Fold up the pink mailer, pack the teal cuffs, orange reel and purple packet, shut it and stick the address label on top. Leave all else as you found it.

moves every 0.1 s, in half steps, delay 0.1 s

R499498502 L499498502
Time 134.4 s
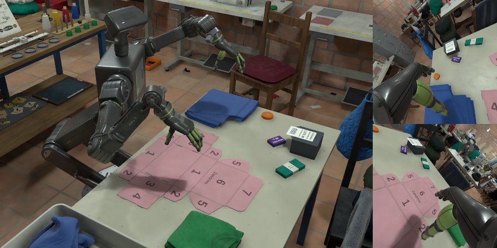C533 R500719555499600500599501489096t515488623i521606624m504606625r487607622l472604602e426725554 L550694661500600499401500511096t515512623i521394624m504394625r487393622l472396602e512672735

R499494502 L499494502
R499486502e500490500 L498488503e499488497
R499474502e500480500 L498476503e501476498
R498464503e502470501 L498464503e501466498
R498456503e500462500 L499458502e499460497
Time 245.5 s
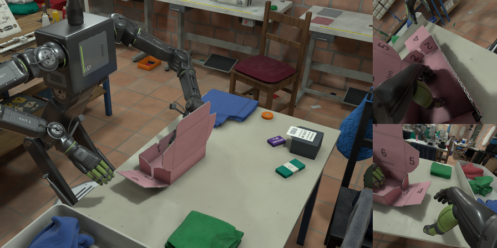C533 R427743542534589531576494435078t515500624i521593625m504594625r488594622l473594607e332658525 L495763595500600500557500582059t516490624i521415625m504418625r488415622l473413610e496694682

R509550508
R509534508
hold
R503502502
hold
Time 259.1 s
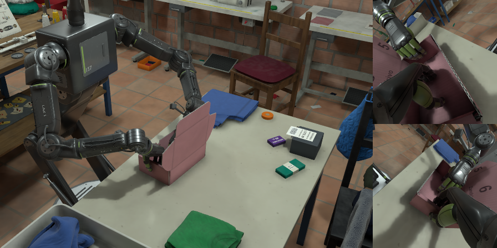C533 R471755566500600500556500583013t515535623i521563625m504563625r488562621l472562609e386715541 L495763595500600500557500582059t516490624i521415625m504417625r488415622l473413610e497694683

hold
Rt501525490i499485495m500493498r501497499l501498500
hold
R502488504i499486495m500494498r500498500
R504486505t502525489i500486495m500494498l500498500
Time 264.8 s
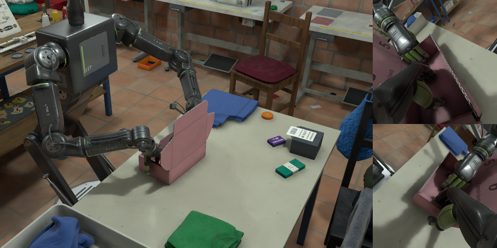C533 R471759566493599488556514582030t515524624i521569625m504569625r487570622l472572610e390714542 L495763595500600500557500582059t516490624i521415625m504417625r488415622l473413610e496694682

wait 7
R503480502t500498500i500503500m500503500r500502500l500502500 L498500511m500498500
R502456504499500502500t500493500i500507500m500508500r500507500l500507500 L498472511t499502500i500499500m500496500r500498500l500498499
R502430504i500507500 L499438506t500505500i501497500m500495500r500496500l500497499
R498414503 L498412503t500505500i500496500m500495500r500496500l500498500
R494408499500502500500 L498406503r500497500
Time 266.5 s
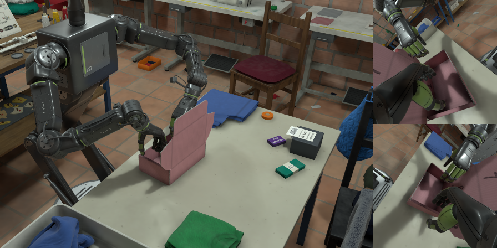C533 R467731561492599490570512570044t515517624i521577625m504577625r487577622l472579610e389707534 L499732601501600501550498587076t515498624i521407626m504408625r487407622l473409608e502679692

R466494467502536497500 L544486572500464500500
R467496465500538496500 L543492573500464500500
R467494465500538496500 L544494572500462500500e484480576
R465494464500538496500 L544492572500462500500
R464494466500536496500 L542492571500464500500
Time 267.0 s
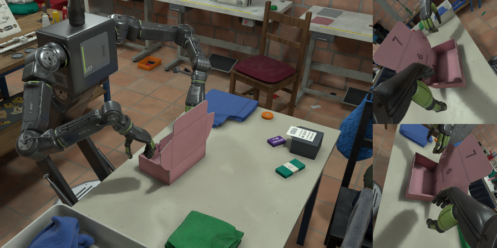C533 R458729552494600495591508542044t515517624i521577625m504577625r487577622l472579610e373706531 L511729620500600502517498598083t515502624i521404626m504405625r487403622l473407608e500675713

R464494466500536496500 L542492571500464500500
R465494464502538497500 L545494570500462500500
R467494465502538497500 L548494565500462500500
R469494466500538496500e455496506 L551494555500462500500
R471492470500538496500 L557496545501464498500
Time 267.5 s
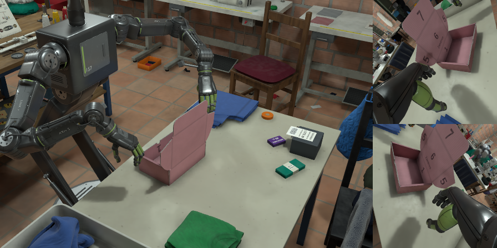C533 R449728542496600498600504507044t515517624i521577625m504577625r487577622l472579610e358704530 L524727638500600501482499598083t515502624i521404626m504405625r487403622l473407608e493671729

R491490479500536496500 L564498530501464498500
R511488488500534496500 L570500519500462500500
R522488499502528497500 L575500506500462500500
R521488503501520498500 L580502497500464500500
R512492503500510500500 L580502493501464498500e524500458
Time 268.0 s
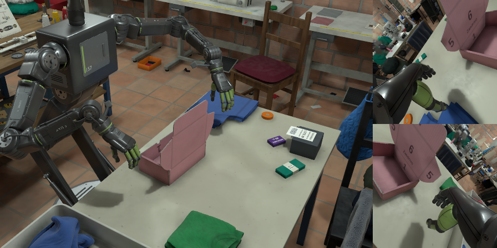C533 R450725538500600500597500477044t515517624i521577625m504577625r487577622l472579610e357706532 L542727644499600501449499586083t515502624i521404626m504405625r487403622l473407608e493670730

R502496501500504500500 L579500490499462497500
L579500490499462497500
L578502492501464498500
L578500492501464498500
L577500491499466497500
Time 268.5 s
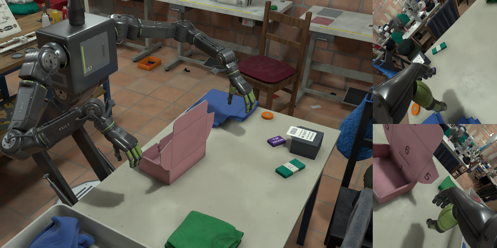C533 R451725539499600500596501474044t515517624i521577625m504577625r487577622l472579610e359707533 L565729642499600501423499564083t515502624i521404626m504405625r487403622l473407608e499672717

L561500494499472497500
L544500495501480498500
L522498499501490498500
hold
hold
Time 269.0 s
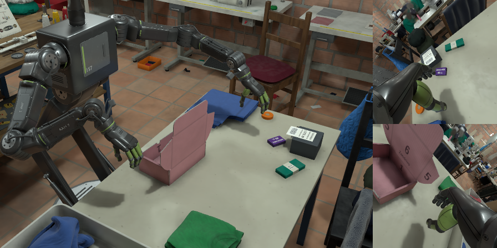C533 R451725538499600500597501474044t515517624i521577625m504577625r487577622l472579610e359707533 L577729640499600501412499548083t515502624i521404626m504405625r487403622l473407608e502673705

hold
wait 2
R497500501
L496496500
R496498500
hold
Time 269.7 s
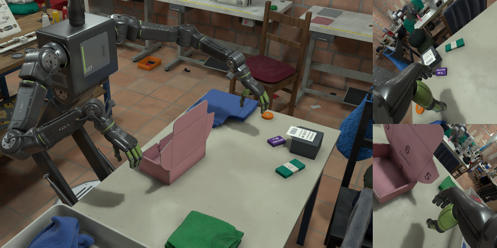C533 R451725539499600500597501474044t515517624i521577625m504577625r487577622l472579610e359707533 L577729640500600501412499548083t515502624i521404626m504405625r487403622l473407608e502673705

hold
hold
B502503497
B506511487
B513522472
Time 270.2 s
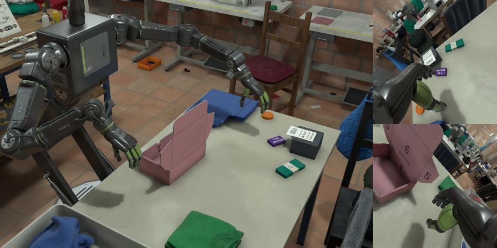C533 R451725538500600500596500473044t515517624i521577625m504577625r487577622l472579610e359707533 L578729639500600501413500549083t515502624i521404626m504405625r487403622l473407608e503673705

B520533458
L506504506499498502500 B527542447
B531548440
B533552435
B533552434
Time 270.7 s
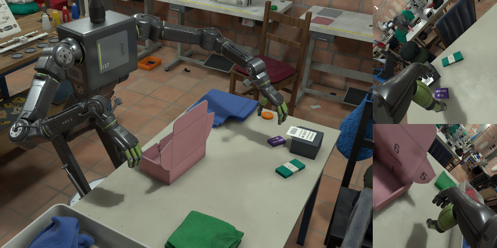C533 R453725540499600500590501456044t515517624i521577625m504577625r487577622l472579610e361707549 L596729616499600500422499563083t515502624i521404626m504405625r487403622l473407608e530673695

B533550436
R496498500 B530545442
B525538451
B519530462
B511519476
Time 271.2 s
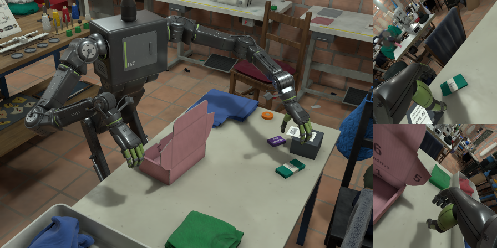C533 R456725540499600500578501438044t515517624i521577625m504577625r487577622l472579610e367707570 L611730584499600501438499578083t515502624i521404626m504405625r487403622l473407608e566672675

B504508490
hold
hold
hold
hold
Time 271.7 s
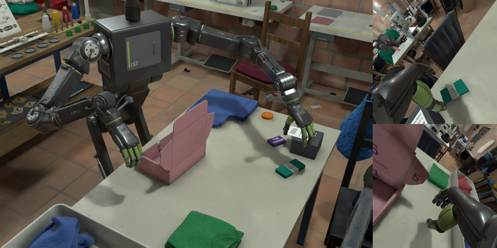C533 R454725540500600500576500436044t515517624i521577625m504577625r487577622l472579610e368707574 L611728580500600501440500580083t515502624i521404626m504405625r487403622l473407608e572672670

hold
hold
hold
L496496502
hold
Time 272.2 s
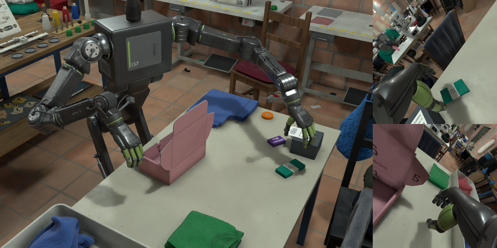C533 R455725540499600500577501436044t515517624i521577625m504577625r487577622l472579610e369707574 L612729579500600501440499580083t515502624i521404626m504405625r487403622l473407608e572672670

L499502502
L501530498
L501558494
L501568494498502499500
L500560496
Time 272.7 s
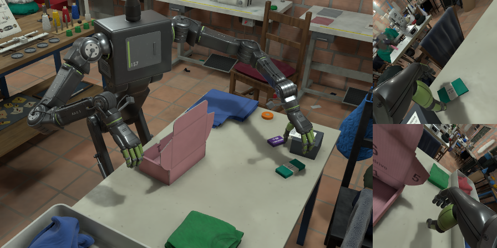C533 R455725540499600500576501436044t515517624i521577625m504577625r487577622l472579610e369707574 L612737578500600501440499580083t515502624i521404626m504405625r487403622l473407608e571675668

L500536500
hold
hold
hold
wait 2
L496518502500498500500
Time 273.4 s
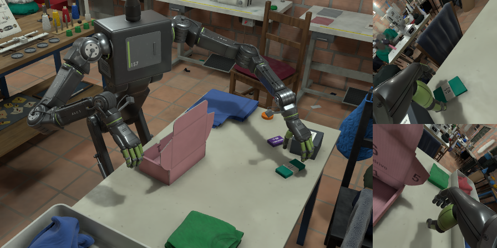C533 R455725540499600500576501436044t515517624i521577625m504577625r487577622l472579610e369707574 L613744578500600500441500581083t515502624i521404626m504405625r487403622l473407608e569680666

L494538503500496500500t500495500i500504499m500504500r500504500l499501500
L492548502500496500500
L493544500i500504500r500504500
L495546501500498500500t500495500m500502500
L499542502t500499500
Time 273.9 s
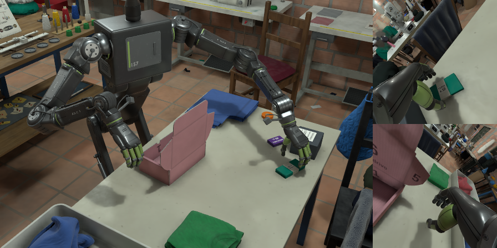C533 R455725540499600500576501436044t515517624i521577625m504577625r487577622l472579610e369707574 L612754578500600500439500579074t515498624i521408625m504408625r487407622l473411609e567684664

L497540501
L499532502t500502500
L499520502
L499504502
Lm500499501
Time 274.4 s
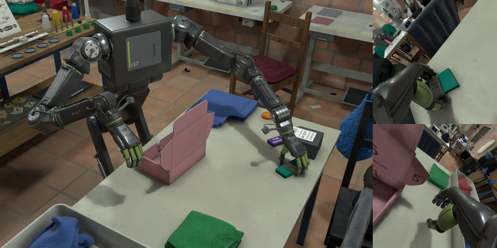C533 R455725540500600500576501436044t515517624i521577625m504577625r487577622l472579610e369707574 L612763578500600500439500579072t515497624i521409626m504410625r488408622l473411609e564689661

hold
Lt500495500i500504500m500505501r500505500l499503500
L498498503l499503500
L498496503t500495500i500504500m500505500r500505500l500502500
Lt500495500i500504500m500505500r500505500l500498499
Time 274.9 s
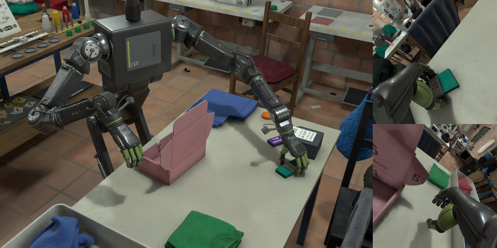C533 R455725540499600500577501436044t515517624i521577625m504577625r487577622l472579610e369707574 L611763578500600500439501579065t515493624i521413626m504413626r488413622l473417611e564689661

Lt500495500i500504500m500505500r500505500l499497498
Lt500495500i500504500m500505500r500505500l499496498
Lt500496500i500504500m500505500r500505500l499492498
Lt500496500i500505500m500505500r500505500
Lt500501500i500505500m500501500r500500499
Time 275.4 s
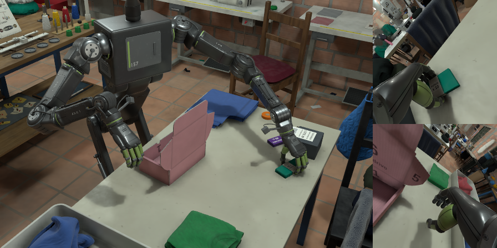C533 R455725540500600500576501436044t515517624i521577625m504577625r487577622l472579610e369707574 L611763578500600500439500579054t515488624i521419626m504419625r488420622l473414610e564689661

Lt500499500i501500500r500501500
Lt500493500i500501500m500501500
Lt500488499i500503499m500502499r500501500
Lt500487498i500505499m500503499r500502500
L499494502e502492497
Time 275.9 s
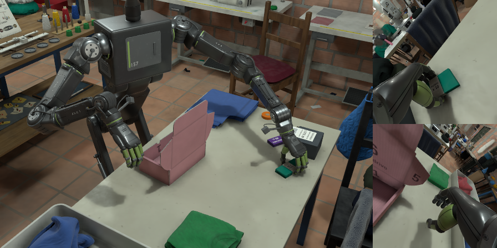C533 R455725540499600500577501436044t515517624i521577625m504577625r487577622l472579610e369707574 L611763578500600500439500579052t516487625i521420626m504420625r487420622l473410609e564689661

L499474502t500489499i500507500m500505500
L499450502t500490499r500503500
L498430503
L496416502
L493406508
